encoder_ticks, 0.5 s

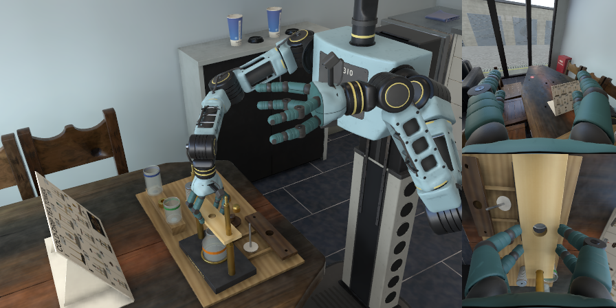R joints 67 21 -81 76 69 -85 51, 516 -72 185, 1 0 -100, 100 7 1, 49, tips 19 -31 130, 19 34 131, -19 34 131, -19 -32 131. L joints 29 47 14 131 -120 67 -76, 518 271 645, 93 -37 -7, -37 -93 2, 112, tips 19 66 131, 19 -66 131, -19 -66 131, -19 66 131. Torso joints 758. Base. Camera 900 886 992, -38 -77 -51, -88 47 -6
2809,2281,1122,2915,2829,1084,2629,49,19,-31,130,19,34,131,-19,34,131,-19,-32,131,2382,2581,2211,3543,687,2809,1184,112,19,66,131,19,-66,131,-19,-66,131,-19,66,131,758,0,0,2048

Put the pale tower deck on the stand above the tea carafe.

2783,2272,1111,2886,2810,1120,2616,34,19,-6,123,19,-6,116,-19,-5,116,-19,5,117,2383,2582,2210,3543,687,2808,1184,112,19,66,131,19,-66,131,-19,-66,131,-19,66,131,758,0,0,2048
